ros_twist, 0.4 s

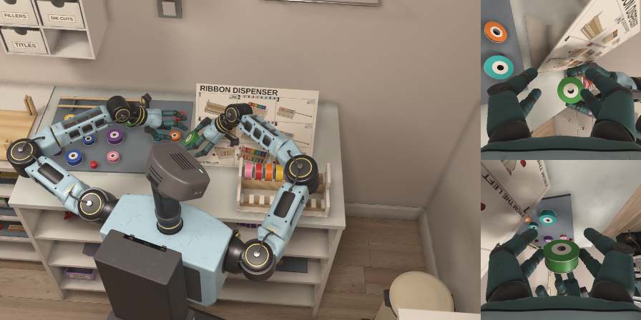R 486 121 160, -10 63 -77, -99 -15 0, 66, tips 19 -41 131, 19 41 131, -19 35 132, -19 -33 131. L 491 200 195, 50 -59 -64, 11 -69 72, 68, tips 19 42 131, 19 -42 131, -19 -41 131, -19 41 132. Base. Camera -611 -408 1544, 60 20 -77, 35 -94 2

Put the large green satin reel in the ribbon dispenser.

right_twist: {linear: {x: 0.035, y: -0.236, z: 0.014}, angular: {x: -0.47, y: -0.10, z: 0.09}}
right_gripper: {position: 0.067}
right_thumb: {thumb_x: 0.000, thumb_y: 0.000, thumb_z: 0.000}
right_index: {index_x: 0.000, index_y: 0.000, index_z: 0.000}
right_middle: {middle_x: 0.000, middle_y: 0.000, middle_z: 0.000}
right_ring: {ring_x: 0.000, ring_y: 0.000, ring_z: 0.000}
left_twist: {linear: {x: 0.018, y: 0.037, z: -0.088}, angular: {x: 0.54, y: 0.44, z: -0.03}}
left_gripper: {position: 0.067}
left_thumb: {thumb_x: 0.000, thumb_y: 0.000, thumb_z: 0.000}
left_index: {index_x: 0.000, index_y: 0.000, index_z: 0.000}
left_middle: {middle_x: 0.000, middle_y: 0.000, middle_z: 0.000}
left_ring: {ring_x: 0.000, ring_y: 0.000, ring_z: 0.000}
cmd_vel: {linear: {x: 0.000, y: 0.000}, angular: {z: 0.000}}
